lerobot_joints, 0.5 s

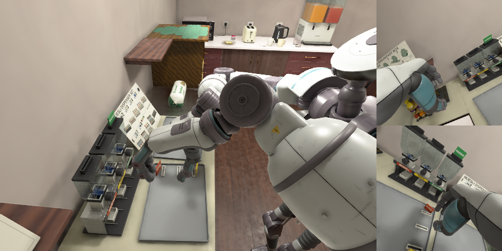R joints 89 58 -68 129 -132 97 -100, 625 -226 215, 1 -1 -100, 95 -31 2, 27, tips 21 35 153, 34 82 155, 9 82 154. L joints 125 54 -80 109 76 -77 46, 715 187 492, 16 -3 -99, -97 20 -16, 50, tips 21 -23 153, 34 -93 154, 9 -93 154. Torso joints 520. Base. Camera 727 517 867, -15 -79 -59, -98 18 1
{"right_j1.pos": 88.5, "right_j2.pos": 57.9, "right_j3.pos": -67.7, "right_j4.pos": 128.8, "right_j5.pos": -131.9, "right_j6.pos": 96.8, "right_j7.pos": -99.8, "right_grip.pos": 22, "right_thumb_x.pos": 21.3, "right_thumb_y.pos": 34.5, "right_thumb_z.pos": 152.8, "right_index_x.pos": 33.6, "right_index_y.pos": 81.7, "right_index_z.pos": 154.7, "right_middle_x.pos": 9.0, "right_middle_y.pos": 81.6, "right_middle_z.pos": 154.1, "left_j1.pos": 125.3, "left_j2.pos": 53.8, "left_j3.pos": -79.7, "left_j4.pos": 109.0, "left_j5.pos": 75.9, "left_j6.pos": -76.9, "left_j7.pos": 45.5, "left_grip.pos": 42, "left_thumb_x.pos": 21.3, "left_thumb_y.pos": -22.9, "left_thumb_z.pos": 152.7, "left_index_x.pos": 33.9, "left_index_y.pos": -93.0, "left_index_z.pos": 154.2, "left_middle_x.pos": 8.6, "left_middle_y.pos": -93.0, "left_middle_z.pos": 154.4, "t1.pos": 519.5, "forward.pos": 0.0, "left.pos": 0.0, "turn_left.pos": 0.0}

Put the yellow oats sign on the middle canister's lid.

{"right_j1.pos": 78.4, "right_j2.pos": 60.9, "right_j3.pos": -73.1, "right_j4.pos": 137.1, "right_j5.pos": -142.8, "right_j6.pos": 94.9, "right_j7.pos": -90.1, "right_grip.pos": 23, "right_thumb_x.pos": 21.5, "right_thumb_y.pos": 33.9, "right_thumb_z.pos": 152.5, "right_index_x.pos": 33.6, "right_index_y.pos": 81.9, "right_index_z.pos": 154.7, "right_middle_x.pos": 8.2, "right_middle_y.pos": 82.0, "right_middle_z.pos": 154.1, "left_j1.pos": 125.3, "left_j2.pos": 53.8, "left_j3.pos": -79.7, "left_j4.pos": 109.0, "left_j5.pos": 75.9, "left_j6.pos": -76.9, "left_j7.pos": 45.5, "left_grip.pos": 42, "left_thumb_x.pos": 21.4, "left_thumb_y.pos": -23.0, "left_thumb_z.pos": 152.7, "left_index_x.pos": 33.9, "left_index_y.pos": -93.0, "left_index_z.pos": 154.2, "left_middle_x.pos": 8.6, "left_middle_y.pos": -92.9, "left_middle_z.pos": 154.4, "t1.pos": 519.5, "forward.pos": 0.0, "left.pos": 0.0, "turn_left.pos": 0.0}
